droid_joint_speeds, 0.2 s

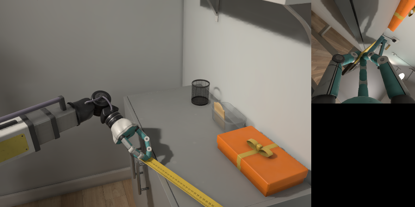R joints 65 47 53 -60 -84 87, 94 -600 844, -74 -45 -50, -43 -26 87, 2, tips 0 -14 147, 5 4 146, -5 3 146. Torso joints 487. Camera -597 -445 1430, 84 -24 -48, -29 -96 -3

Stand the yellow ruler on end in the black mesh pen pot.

[0.01, 0.000, 0.000, 0.02, 0.00, -0.01, 1.00, 0.000, 0.000, 0.000, 0.000, 0.000, 0.000, 0.000, 0.000, 0.000, 0.102]
